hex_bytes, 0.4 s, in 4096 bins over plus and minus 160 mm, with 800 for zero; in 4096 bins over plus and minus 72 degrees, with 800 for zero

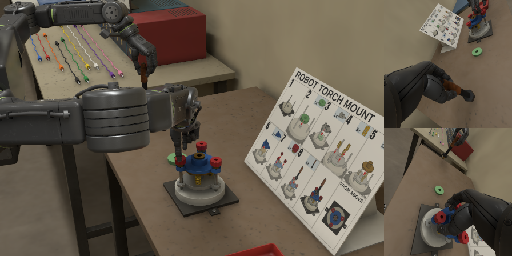R -40 576 995, 0 100 0, 9 0 100, 42, tips 13 12 104, 20 66 105, 5 67 105, -9 34 55, -18 33 50. L -160 525 1407, 0 100 0, -90 0 43, 14, tips 13 -24 105, 18 -53 106, 4 -50 105, -10 -45 102, -23 -46 92. Base. Camera 715, -1 46 89, 100 2 0

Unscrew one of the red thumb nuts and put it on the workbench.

81380382580B805B979C28018738017FF7B78018027C480080E7FE80C8008008008018047FF800800800FFE800800800800800800800800800800800800800800800800800800
